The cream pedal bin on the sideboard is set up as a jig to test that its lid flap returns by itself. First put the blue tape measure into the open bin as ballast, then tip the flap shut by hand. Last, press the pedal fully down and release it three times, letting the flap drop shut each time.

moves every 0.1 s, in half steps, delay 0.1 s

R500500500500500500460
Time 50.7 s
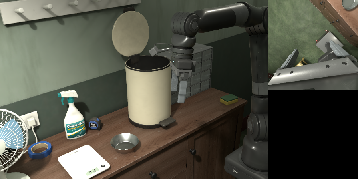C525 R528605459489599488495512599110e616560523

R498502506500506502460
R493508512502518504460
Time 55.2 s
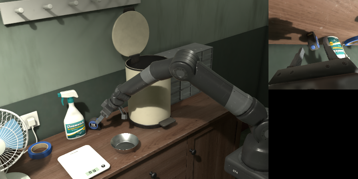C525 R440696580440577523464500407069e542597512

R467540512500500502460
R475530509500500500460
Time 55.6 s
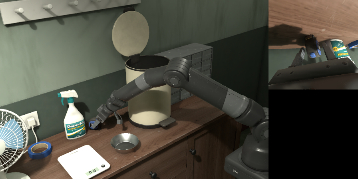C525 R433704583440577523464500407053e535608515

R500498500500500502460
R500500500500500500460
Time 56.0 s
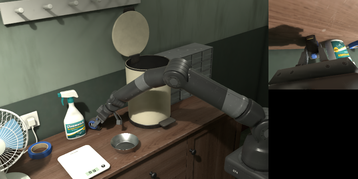C525 R433704583440576523464500407032e536607516

hold
hold
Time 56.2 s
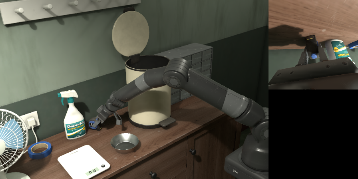C525 R433704583440576523464500407032e536607516

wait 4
R504480498
R510458497
R517422491504496498500
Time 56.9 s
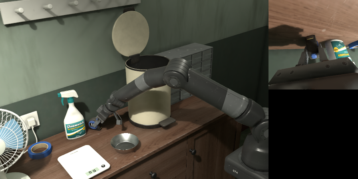C525 R434702583440576523464500407032e537605515

R523398485508492496500
R527374475514484493500e539436446
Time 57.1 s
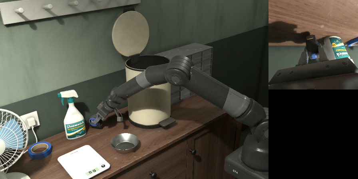C525 R436694582440577523466502406032e540600511

R530368472521476489500e543436442
R532366468525470485500
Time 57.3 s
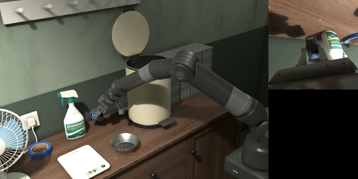C525 R438685580440577523470506405032e542596508

R534366470527468483500
R539366474527466483500
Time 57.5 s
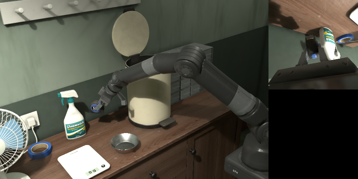C525 R441671577442578524480515403032e547590503

R543366478529464482500
R551366487531460480500
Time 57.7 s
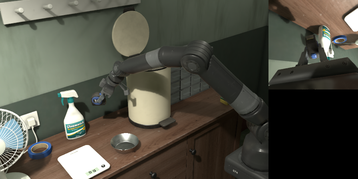C525 R446655573444579525496527404032e556581498

R557370491531456478500e563452487
R566372506533452476500
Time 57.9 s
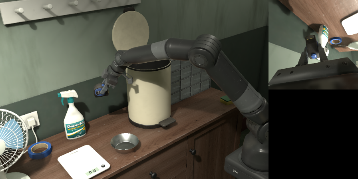C525 R451642572446580525512537408032e563576497

R571378512533450474500
R581388526534448472500
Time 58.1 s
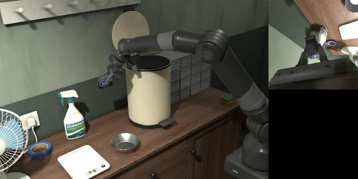C525 R458630573448582526530545416032e569572497

R588398535534446470500
R594412547532444470500
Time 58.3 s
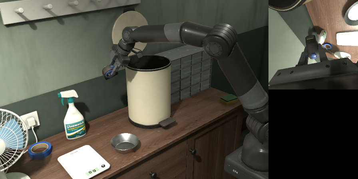C525 R464621574451583526544550425032e572570498

R597424557530444470500
R602440570528442467500
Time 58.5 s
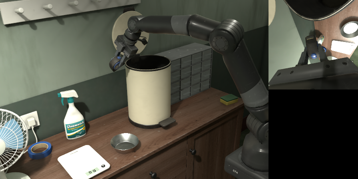C525 R476611580456586526566551446032e581566503

R604450574528442467500
R598462575524448471500e523494527
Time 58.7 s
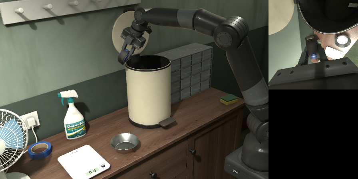C525 R484606585459587526578549460032e583565504

R586474571519454475500
R571486560513464479500
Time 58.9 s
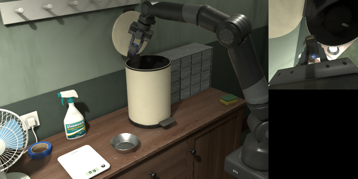C525 R496601595464589526590541484032e586564509

R554490545511474485500
R529494524506486492500
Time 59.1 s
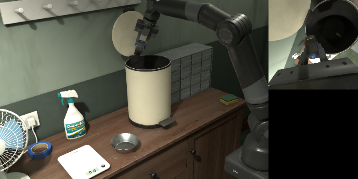C525 R501600599466590526593536495032e586564510

hold
hold
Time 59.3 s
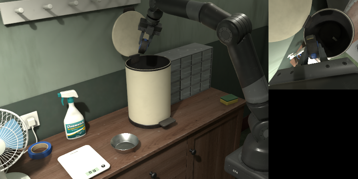C525 R505600603467591527594533502032e587564511

hold
hold
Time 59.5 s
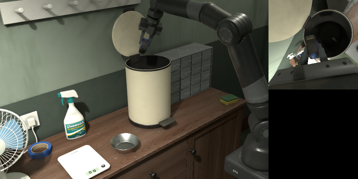C525 R505600603467591527594533502032e587564511

R498516502498500498500
R498538504496500496500
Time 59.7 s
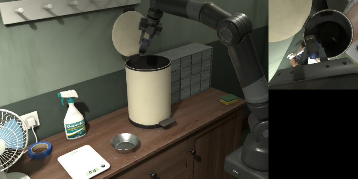C525 R505601603468591526594533502032e587564511

R494570506492500492500
R494590506491500487500
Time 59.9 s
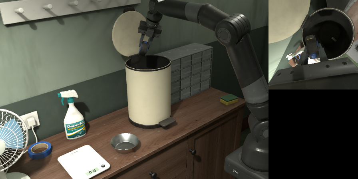C525 R505605603469592525595531501032e586564512

R490608507489500485500
R492608508489500485500
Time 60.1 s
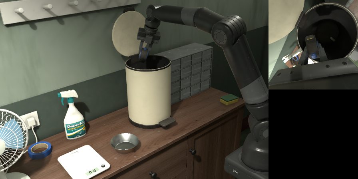C525 R503618604475595521597525500032e581567514

R494610506487500485500e449530519
R496608504487500485500
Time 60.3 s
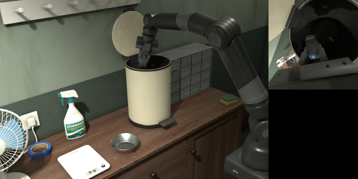C525 R503629605480597516598520499032e576570516

R498608500487500487500
R502606498487500489500
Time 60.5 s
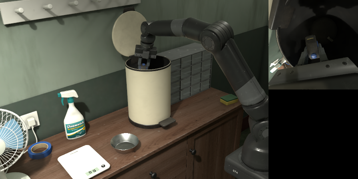C525 R502640605485598512599516498032e571573518

R502604494485500489500
R504602492485500489500
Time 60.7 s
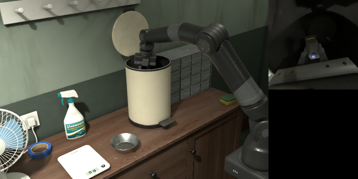C525 R502649604487599508599513498032e569574519

R507600488485498489500e461534522
R509598488484498491500
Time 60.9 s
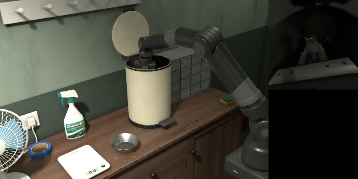C525 R503662603492600501600508497032e564579523

R509600486482500491500
R509596488484500491516
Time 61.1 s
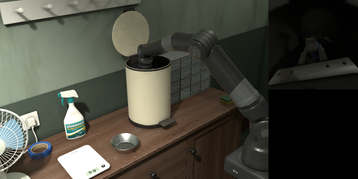C525 R504672602495600495600505497032e560583526

R507578488488500491500
R506550492492500496500
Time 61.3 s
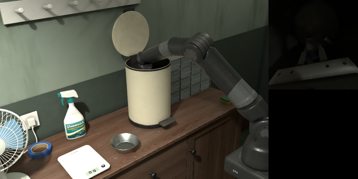C525 R505681601499600491600501497032e557586529

R502524496494500498500
hold
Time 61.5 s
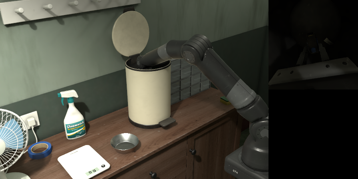C525 R505683600499599489600501497042e557587529

hold
hold
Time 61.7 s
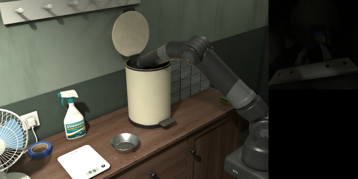C525 R505684600500599488600500497048e556588530

hold
hold
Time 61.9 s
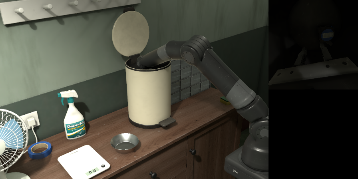C525 R505684600500599488600500497048e556588530

hold
R498482502504500502460
R496462504508500504460
R494430508512500507460e519472475
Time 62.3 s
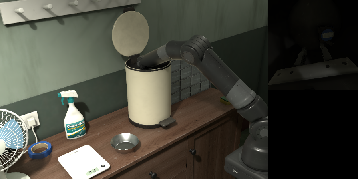C525 R505682600499599490600501497048e558586529

R493410512514500507500e526468471
R491392514516500509462e532462470
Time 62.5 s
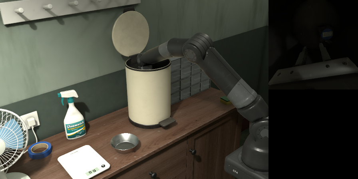C525 R504674601496600494600504497034e560583526

R493390514517500511500e536462472
R491386512517500511500
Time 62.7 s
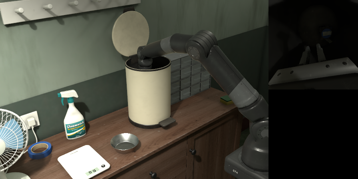C525 R504667603494600498600506497020e562581524

R493384510516502509500
R498380506514502509500
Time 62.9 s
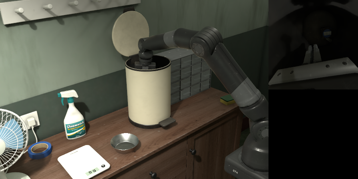C525 R503652604489599506599511498002e567576520

R502376502514500509500
R508372498509500511500
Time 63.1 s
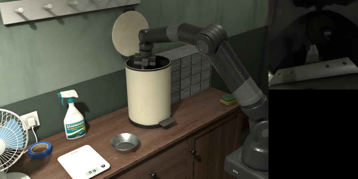C525 R502643604487599509599513498000e569574519

R512370499507500510500
R523372511505504516500
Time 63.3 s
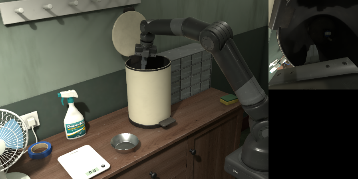C525 R503630604484598513599517498000e574571518

R533382528501506522500e538482506
R545408559496510530500
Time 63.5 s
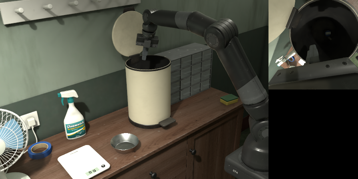C525 R506614606477596516597524497000e580568518

R550436581494512538500
R556464603490514543500
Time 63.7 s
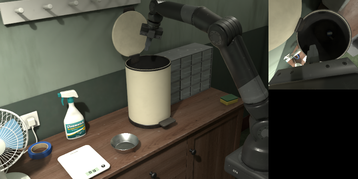C525 R510606612467593515594534493000e584567521

R556482613485514545500
R551494621483514547500
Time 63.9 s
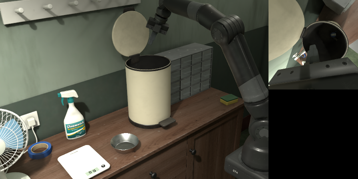C525 R515602619457589514589544489000e585567524

R543494623481514549500
R529492626479514553500
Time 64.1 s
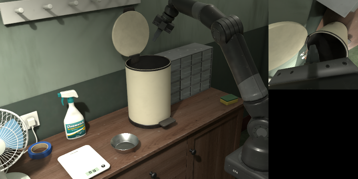C525 R520602632444582511580557482000e587570533

R511490625479514553500
R480490609479510549500
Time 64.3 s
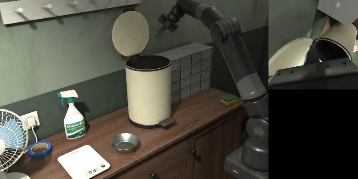C525 R523600647428569508564571471000e590577549

R447492585482508541500
R421498550486504529500
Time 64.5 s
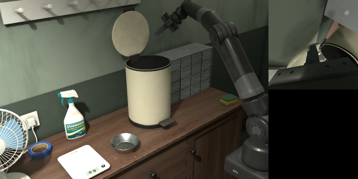C525 R521599658418557506551578464000e590585560

R409500515491504520500
R420504492e466522506
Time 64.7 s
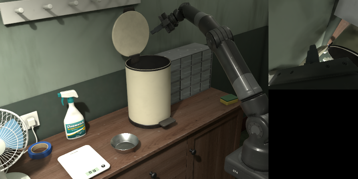C525 R516599662414551506545580460000e589588563

R445504487
R472504490500500502500
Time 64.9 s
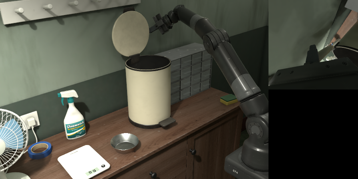C525 R506599662412548505541581458000e584591564

hold
hold
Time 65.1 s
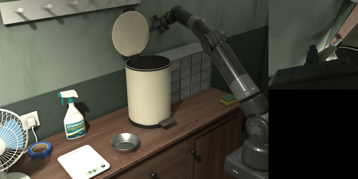C525 R504600661412547505541581458000e584591564

hold
R509500488
